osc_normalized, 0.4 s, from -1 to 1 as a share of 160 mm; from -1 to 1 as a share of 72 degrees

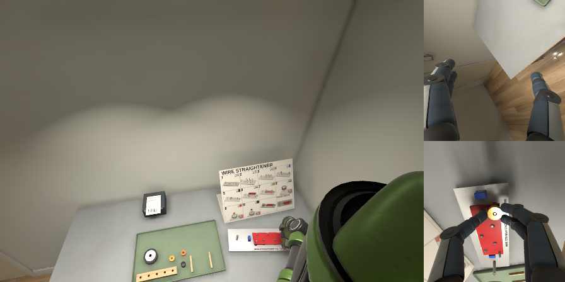R 305 -568 863, 0 0 -100, -86 51 0, 22, tips 0 -20 145, 12 19 146, -12 18 147. L 401 277 1104, 73 13 -67, -66 -12 -74, 126, tips 0 75 145, 12 -74 147, -12 -74 147. Base. Camera 105 -44 1838, 67 -39 -63, -51 -86 0

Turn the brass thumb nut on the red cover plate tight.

[-0.002, 0.005, 0.000, 0.004, -0.004, 0.622, 0.60, 0.000, 0.000, 0.000, 0.000, 0.000, 0.000, 0.000, 0.000, 0.000, 0.000, 0.000, 0.000, 0.000, 0.000, 0.000, -1.00, 0.000, 0.000, 0.000, 0.000, 0.000, 0.000, 0.000, 0.000, 0.000, 0.000, 0.000, 0.000]
